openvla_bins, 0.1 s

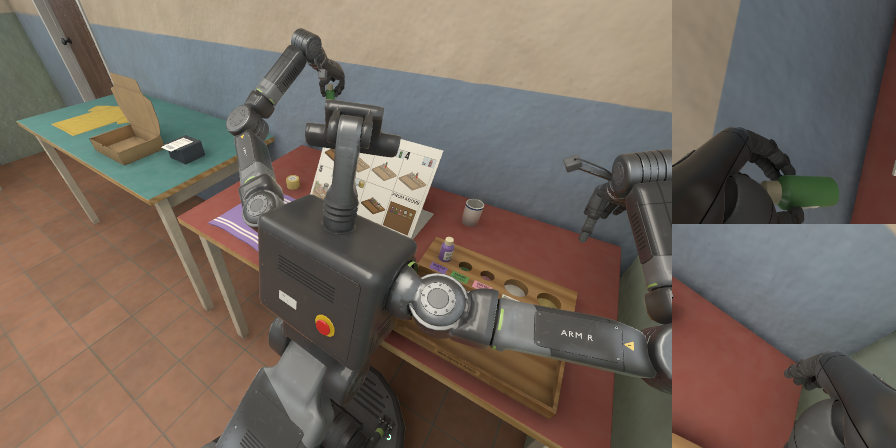R 587 -1 746, 2 77 64, 61 -51 60, 96, tips 15 -12 123, 21 106 124, 4 106 125, -13 107 122, -28 104 102. L -22 -476 1158, -17 40 90, -91 27 -30, 26, tips 15 -26 124, 24 -68 125, 6 -65 125, -10 -43 56, -22 -42 51. Base. Camera 707, -2 -77 -64

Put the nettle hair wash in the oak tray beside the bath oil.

128 128 128 128 128 128 255 128 128 128 128 128 128 128 128 128 128 128 128 128 128 128 131 132 111 128 130 129 31 128 128 128 128 128 128 128 128 128 128 128 128 128 128 128 128 128 128
